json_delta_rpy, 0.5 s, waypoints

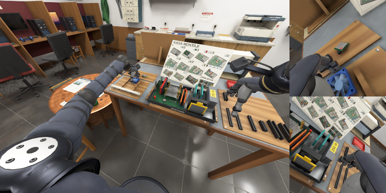R 499 -151 996, 0 0 -100, 100 0 0, 96, tips 15 -12 123, 21 106 124, 4 106 125, -13 107 122, -28 104 102. L 705 410 819, 0 -1 -100, -100 -3 0, 71, tips 15 -3 124, 24 -89 125, 6 -90 125, -10 -41 64, -22 -40 58. Base. Camera 125 36 1263, 66 32 -68, 44 -90 0

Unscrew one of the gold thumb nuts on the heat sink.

{"right": {"position": {"x": 0.1, "y": -0.1, "z": -0.1}, "thumb": {"thumb_x": -0.1, "thumb_y": 0.0, "thumb_z": 0.0}}, "left": {"position": {"x": 0.3, "y": 0.0, "z": 21.6}, "thumb": {"thumb_x": 0.1, "thumb_y": 0.1, "thumb_z": -0.1}, "index": {"index_x": 0.0, "index_y": -0.1, "index_z": 0.0}, "middle": {"middle_x": 0.2, "middle_y": 0.4, "middle_z": 0.0}, "ring": {"ring_x": 0.0, "ring_y": 1.1, "ring_z": 2.0}, "little": {"little_x": 0.5, "little_y": 0.3, "little_z": 1.0}}}
